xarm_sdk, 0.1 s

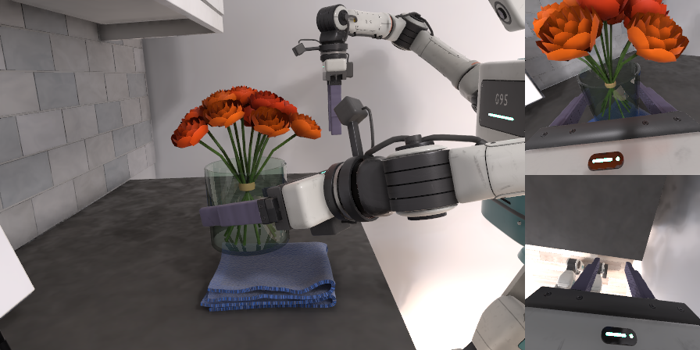R 440 -230 141, 0 0 -100, 0 -100 0, 60. L 612 280 106, 75 -60 -26, -63 -78 -1, 107. Camera 530 831 276, 9 -97 -23, -100 -8 -6
right.set_servo_cartesian([440.1, -230.1, 141.0, -179.9, 0.1, 0.1])
right.set_gripper_position(400)
left.set_servo_cartesian([611.8, 280.3, 105.6, -178.6, -75.0, -40.2])
left.set_gripper_position(713)

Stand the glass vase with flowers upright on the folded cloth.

right.set_servo_cartesian([439.6, -230.5, 141.3, -179.8, 0.0, 0.1])
left.set_servo_cartesian([587.1, 288.2, 101.9, -178.3, -75.0, -43.2])
left.set_gripper_position(646)
